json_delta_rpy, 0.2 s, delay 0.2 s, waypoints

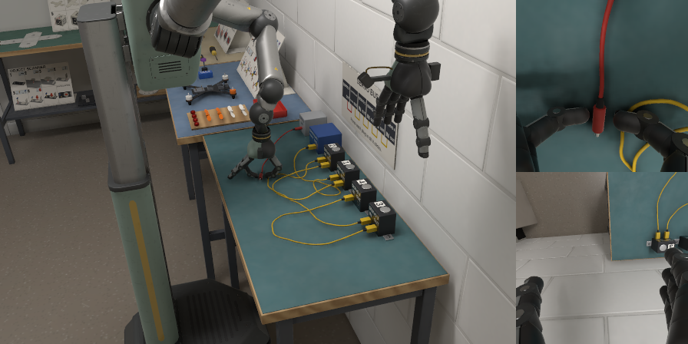R 457 -614 433, 0 0 -100, 0 100 0, 126, tips 0 -75 145, 23 74 147, 0 74 147, -23 74 147. L 301 27 0, -5 2 -100, 94 -35 -5, 23, tips 0 20 126, 23 -99 133, 0 -20 131, -23 -103 129. Base. Camera -3 -1444 888, 17 85 -50, 97 -23 -6

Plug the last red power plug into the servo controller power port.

{"right": {"position": {"x": 0.8, "y": -0.3, "z": -0.6}}, "left": {"position": {"x": -1.8, "y": 0.7, "z": -4.1}, "rotation": {"roll": -0.5, "pitch": 0.6, "yaw": -0.6}, "grip": 0.19, "thumb": {"thumb_x": 0.0, "thumb_y": 1.3, "thumb_z": 3.2}, "index": {"index_x": 0.0, "index_y": -4.1, "index_z": -4.0}, "middle": {"middle_x": 0.0, "middle_y": -0.3, "middle_z": -0.1}, "ring": {"ring_x": 0.0, "ring_y": 0.7, "ring_z": 0.1}}, "base": {"forward": 0.0, "left": 0.4, "turn_left": 0.0}}
